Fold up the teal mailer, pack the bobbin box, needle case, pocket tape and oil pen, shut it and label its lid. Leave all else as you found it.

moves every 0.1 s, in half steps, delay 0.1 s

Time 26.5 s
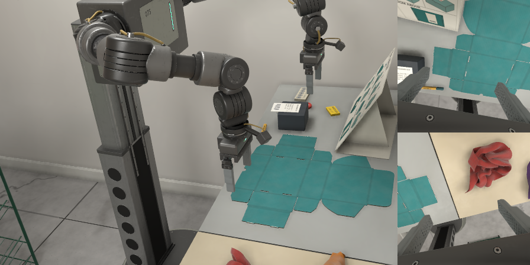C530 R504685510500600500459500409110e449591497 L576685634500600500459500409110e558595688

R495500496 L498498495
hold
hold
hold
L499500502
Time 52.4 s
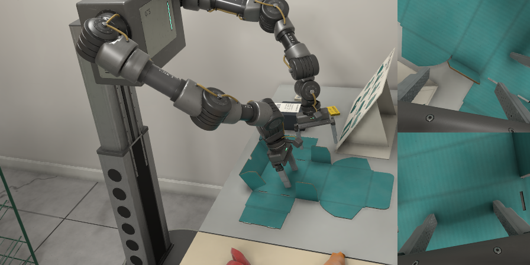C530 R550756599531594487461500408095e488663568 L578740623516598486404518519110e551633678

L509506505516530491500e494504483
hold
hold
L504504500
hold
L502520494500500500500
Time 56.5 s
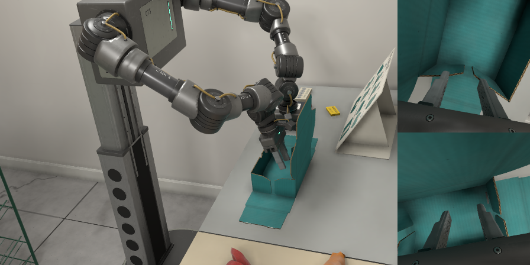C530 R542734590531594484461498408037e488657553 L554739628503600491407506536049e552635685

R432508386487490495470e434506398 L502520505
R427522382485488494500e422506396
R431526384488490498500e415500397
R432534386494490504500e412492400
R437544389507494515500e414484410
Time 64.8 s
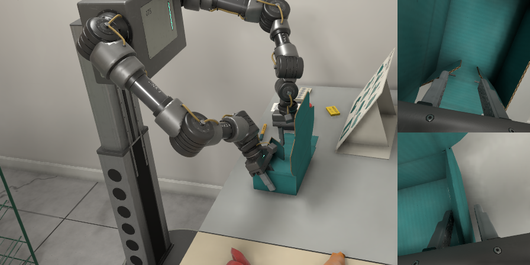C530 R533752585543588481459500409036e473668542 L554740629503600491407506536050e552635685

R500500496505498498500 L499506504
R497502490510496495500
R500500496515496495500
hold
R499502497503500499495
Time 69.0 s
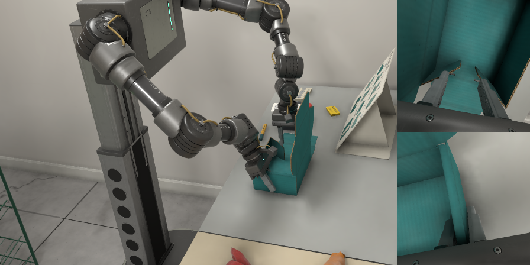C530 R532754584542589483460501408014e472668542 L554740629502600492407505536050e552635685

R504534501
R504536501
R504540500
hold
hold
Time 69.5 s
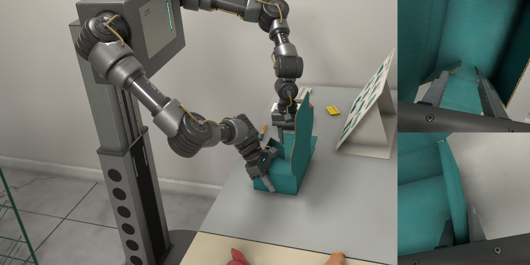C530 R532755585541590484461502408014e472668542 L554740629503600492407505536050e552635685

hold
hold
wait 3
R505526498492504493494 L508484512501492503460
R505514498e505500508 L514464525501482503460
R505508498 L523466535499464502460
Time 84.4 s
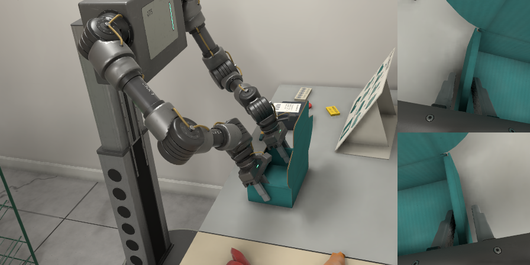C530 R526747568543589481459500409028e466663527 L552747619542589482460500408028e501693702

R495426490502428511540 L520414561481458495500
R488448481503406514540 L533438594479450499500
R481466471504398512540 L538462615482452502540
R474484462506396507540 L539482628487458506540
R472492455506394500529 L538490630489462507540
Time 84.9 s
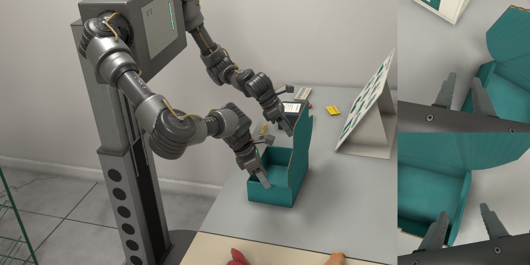C530 R524732565539592506513500401061e461648512 L556729635548586484487488402028e497694713

R471496453508394495500 L538500630491466507540
R470496454511398489500e474456467 L541504633493468508538
R476494461509410486500e487464478 L543508636495468509500
R481494471509430486500e496476488 L539510635495470509500
R489496485505458491500 L538512636496470509500
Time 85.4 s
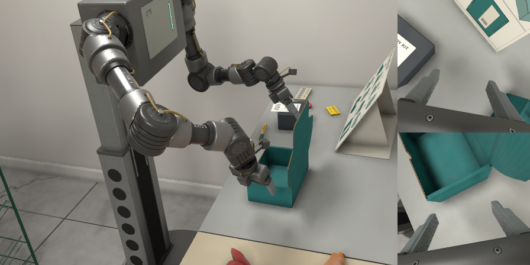C530 R517730555524589539582502443090e453638502 L566728666546588490516481403082e477700712

R496498494 L534514635496470511500
R500500500501496498500 L538512636498468512500
L539514635498468512500
L539516633500470511500
L538518632499470513500
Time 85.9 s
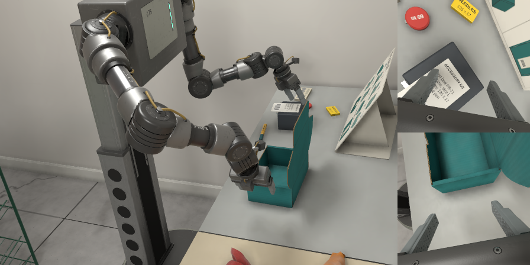C530 R516729553520587546592500460090e452637501 L574731698540592497541480411082e477700700

L535518633499468513500
L536518631501466513500
L534522631501466513500
L534524631503464514500
L533528628505460515500
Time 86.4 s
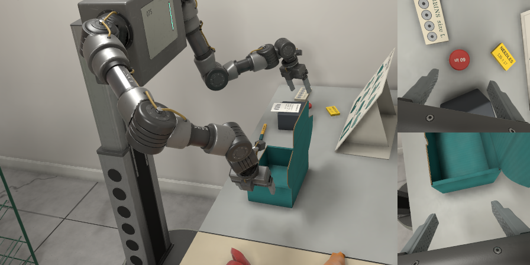C530 R516729553520587546592500460090e452637501 L583735730529596506565485425082e492696709

L530532623507456515500
L521538598509454516500
L513540567510458514500
L505528532507474509500
hold
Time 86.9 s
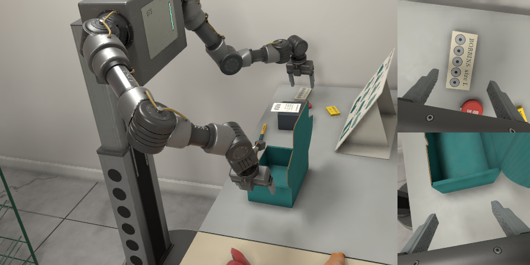C530 R516729553520587546592500460090e452637501 L589744756512598518588498452082e508687724

L498500499
hold
hold
L500502500500500500500
R500500500
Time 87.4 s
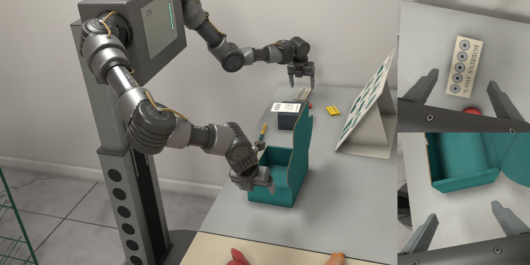C530 R516729553520587546592500460090e452637501 L589745757509597520590500456082e509686725

R497498501
R496498500
hold
hold
hold
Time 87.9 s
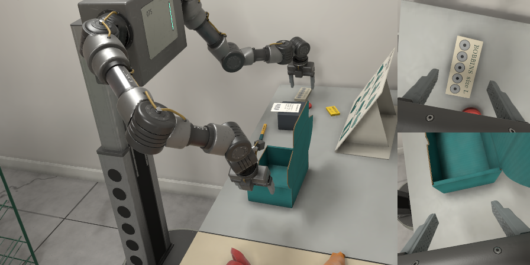C530 R516729553520587546592500460090e452637501 L589745757509597520590500456082e509686725

L503528510
L506552517
L506558517
L506542513
L502526507
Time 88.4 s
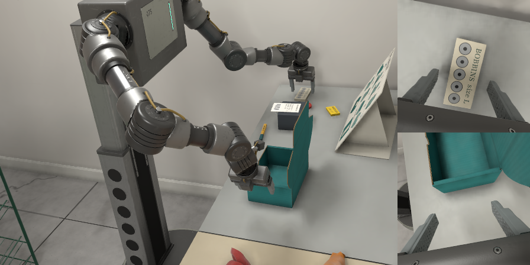C530 R516729553520587546592500460090e452637501 L590753759509597520590501456082e512684725

L501512503
L500504500
hold
hold
L500500500500500500466
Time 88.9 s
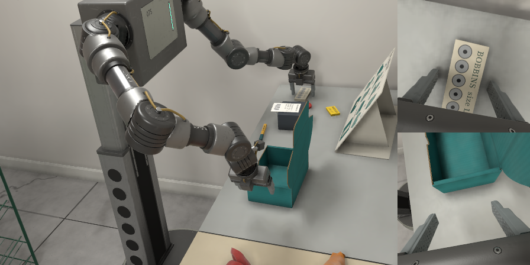C530 R516729553520587546592500460090e452637501 L590756760509597520590500456082e514683725

L500500500
hold
hold
hold
hold
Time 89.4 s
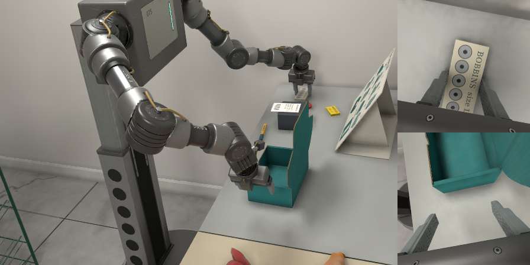C530 R516729553520587546592500460090e452637501 L590756760509597520590500456051e514683725

L500498500
L500488500500500500496
L498474499
L499456497
L497442492
L497440486
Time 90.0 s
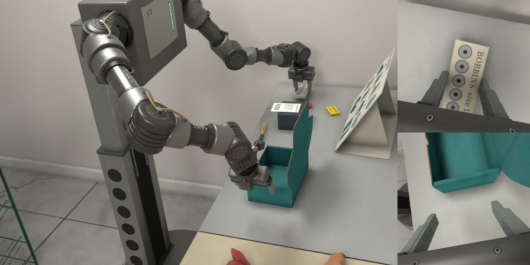C530 R516729553520587546592500460090e452637501 L590751760510597520590500456051e512684725

L494446483
L496466488
hold
hold
hold
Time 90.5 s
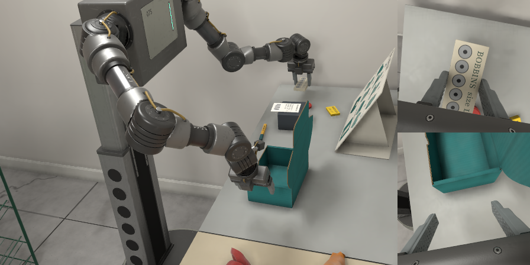C530 R516729553520587546592500460090e452637501 L589742757509597520590500456051e509686726

hold
hold
L499498504
hold
hold
hold
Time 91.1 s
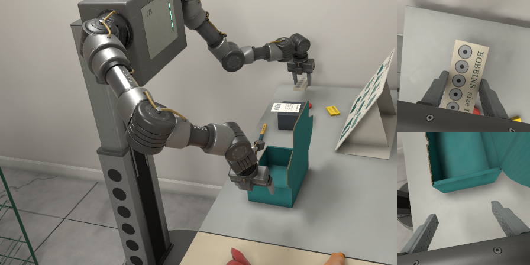C530 R516729553520587546592500460090e452637501 L589742758509597520590500456051e509686726

L496486483499516491500
L489472462497534484500
L475464424496544481500
L466466397498546482500
L460472376499542485500
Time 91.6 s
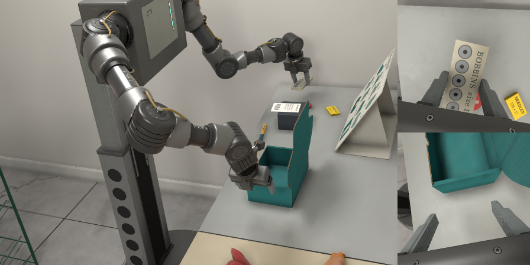C530 R516729553520587546592500460090e452637501 L587737749522596515578492439051e502691721

L460478369499540485500
L460482369500534489500
L460484369500532489500
L460486369501530492500
L461488367501530492500
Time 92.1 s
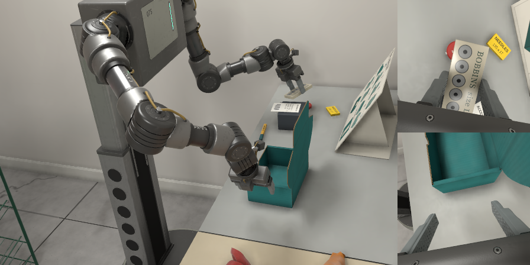C530 R516729553520587546592500460090e452637501 L577732718536593507555485418051e483699709

L461488367501528492500
L461490365500528494500
L461492367500526494500
L461492365501528496500
L460494369501526496500
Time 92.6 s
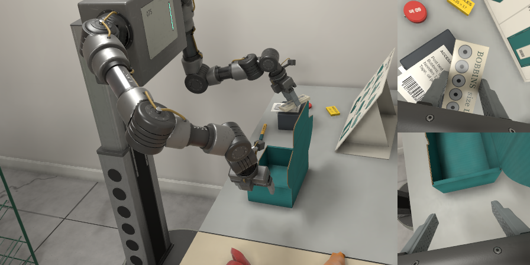C530 R516729553520587546592500460090e452637501 L567729686542591500534484407051e474700712

L461494367503526497500
L462498370503526497500
L462498368504528500500e560488484
L461502367506528500500e554492459
L459502367506530500500e552492441
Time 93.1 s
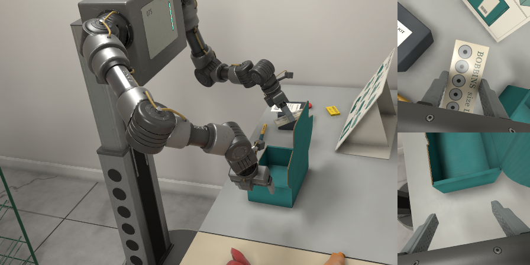C530 R516729553520587546592500460090e452637501 L558728655544590493512487402051e486697719

L459506367507530503500e544496425
L461508365509532505500e531496407
L462512368512536509500e515496392
L465520371512540513500
L471536384517548522500
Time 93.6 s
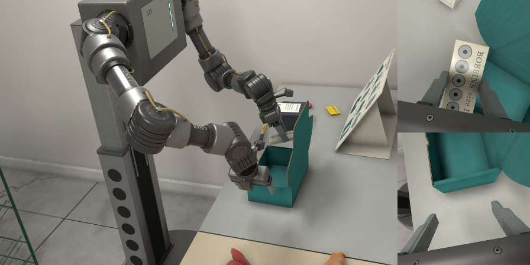C530 R516729553520587546592500460090e452637501 L549730623538592489486494401051e496695701

L480552407520550527500
L487570444513536522500
L493580478505516510500
L500578500
L502568505
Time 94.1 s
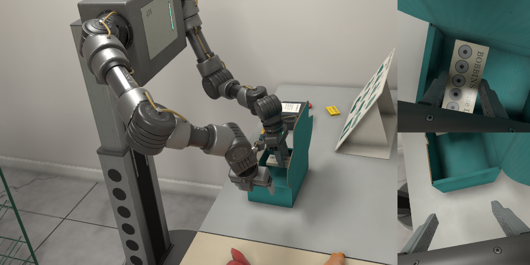C530 R516729553520586546592500460090e452637501 L545745606521597491459500409051e494693678

L500548504
L499534502
L500522500
L502514501500500500510
L501506503500500500508
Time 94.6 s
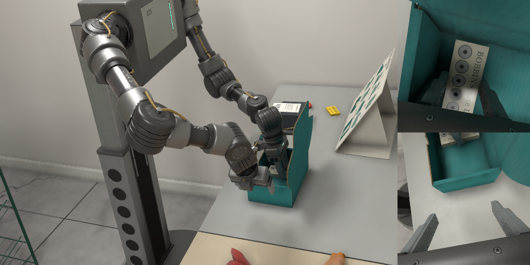C530 R516729553520587546592500460090e452637501 L545755607521597491460500409051e496692679

hold
hold
L500496500
L500476500
L500448500
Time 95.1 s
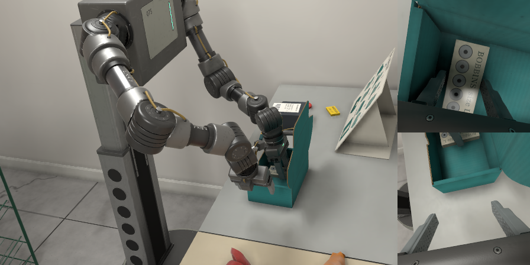C530 R516729553520587546592500460090e452637501 L545755607521597491460500409059e496692679

L500422500
L502408505501500498500
L520408527494496487500
L543420555490490477540
L563450588490486477540
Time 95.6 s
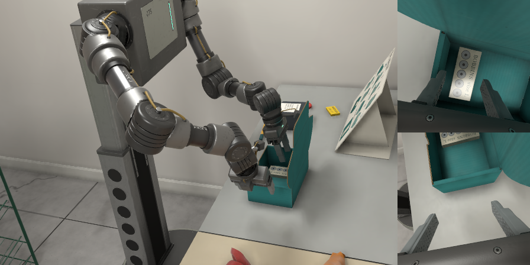C530 R515729553520586546592500460090e452637501 L547736610526596489461500408059e494693680

L574476609493486485540
L579498620495486492538
L578506622498486495500
L576510621500486496500
L574510620499484497500
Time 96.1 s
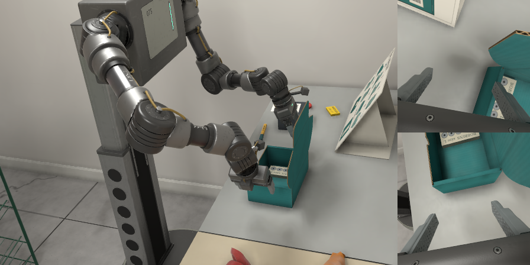C530 R516729553520587546592500460090e452637501 L565732636537592488472498404100e493696697

L575514625498484499500
L575514623499484502500
L573516622501484503500
L573514622501484503500
L573514622500484504500
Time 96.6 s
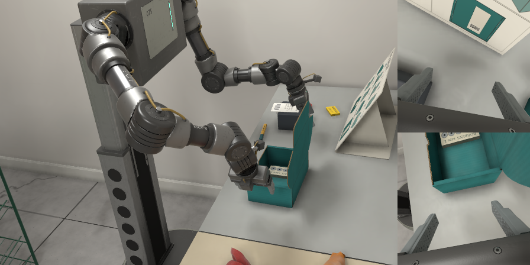C530 R516729553520587546592500460090e452637501 L582736665537592492484497401100e492697701

L573514622500484506500
L573516622502482507500
L572518621503480508500
L573520622503480510500
L569520616502480511500
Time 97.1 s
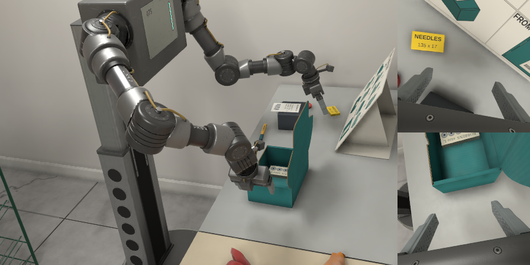C530 R516729553520587546592500460090e452637501 L600740695533594497499498400100e504692705

L560524602503478514500
L544526576503480516500
L524518543502486511500
hold
hold
